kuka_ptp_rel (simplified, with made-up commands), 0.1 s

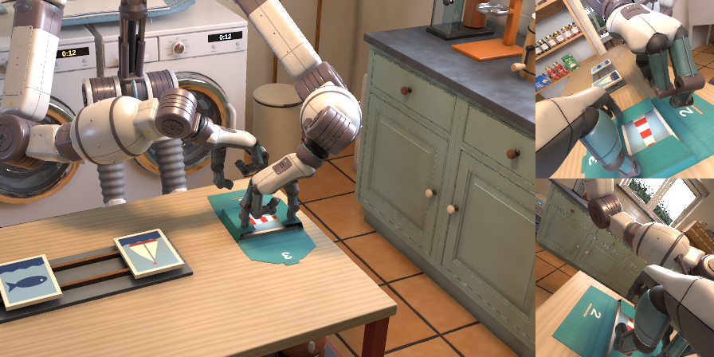R joints 44 21 -41 110 63 -71 -39, 559 101 80, 10 21 -97, 2 98 21, 33, tips 23 22 140, 23 96 144, 8 55 92. L joints 53 28 -33 86 76 -90 -55, 669 117 42, -12 0 -99, -1 100 0, 63, tips 22 -1 153, 22 -114 155, 8 -54 93. Torso joints 522. Base. Camera 2025 -499 937, -80 36 -47, 39 92 4

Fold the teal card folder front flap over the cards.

R: PTP_REL {A1 -1.56, A2 0.06, A3 0.47, A4 2.26, A5 -4.21, A6 0.43, A7 4.99}
R: GRIP(34.1)
R: SET_thumb({thumb_x 0.4, thumb_y 1.9, thumb_z -0.1})
R: SET_index({index_x 0.4, index_y -1.5, index_z -0.7})
R: SET_middle({middle_x -0.4, middle_y 0.0, middle_z -1.5})
L: PTP_REL {A1 -0.04, A2 -0.02, A3 -0.03, A4 -0.12, A5 -0.04, A6 0.09, A7 -0.13}
L: GRIP(63.2)
